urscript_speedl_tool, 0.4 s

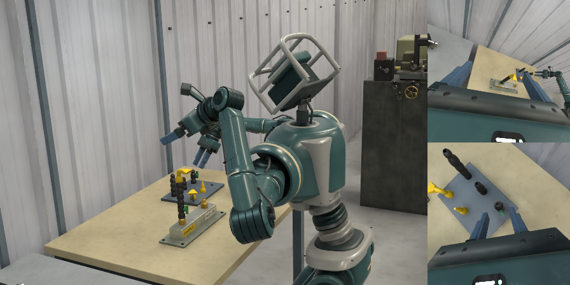R -100 698 2120, -50 82 -27, -48 0 88, 44. L -114 343 1352, -66 46 60, 54 -28 80, 110. Base. Camera 790, -1 27 96, 100 5 0

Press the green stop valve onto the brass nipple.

speedl(in_tool([-0.001, 0.001, 0.016, 0.00, 0.00, 0.00]), a=5) # right
rq_move(152) # right
speedl(in_tool([0.000, 0.000, 0.000, 0.00, 0.00, 0.00]), a=5) # left
rq_move(0) # left
set_base([0.000, 0.000, 0.000])
